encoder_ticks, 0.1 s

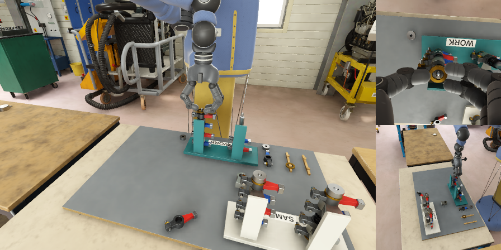R joints 115 35 -117 117 -71 13 96, 677 -159 195, 0 0 -100, 29 96 0, 21, tips 0 -24 159, 15 19 160, -15 20 161. Torso joints 690. Base. Camera 1342 -215 525, -86 0 -51, 1 100 -1
3362,2449,718,3384,1245,2191,3143,21,0,-24,159,15,19,160,-15,20,161,690,0,0,2048

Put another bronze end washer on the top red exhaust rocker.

3356,2448,715,3384,1249,2183,3144,6,0,-21,157,15,16,159,-15,16,159,690,0,0,2048
